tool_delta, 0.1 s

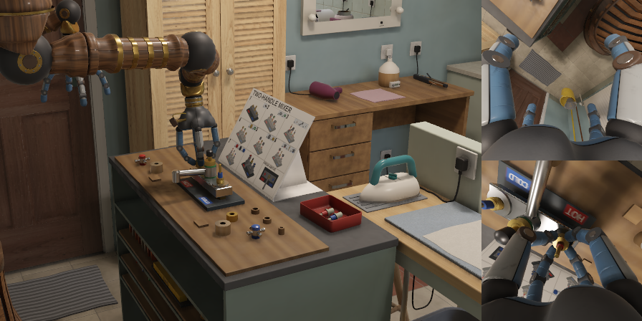R -140 781 2114, 9 98 -17, -15 18 97, 27, tips 0 -24 179, 22 -1 178, -1 22 178, -24 0 180. L -577 601 2294, 0 100 0, 43 0 -90, 195, tips 0 110 179, 110 0 179, 0 -110 179, -110 0 179. Base. Camera 884, 0 35 94, 100 1 0

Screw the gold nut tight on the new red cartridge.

R500500500500500545485t500511494i489502495m501489495r517499491 L500500500 B500500500
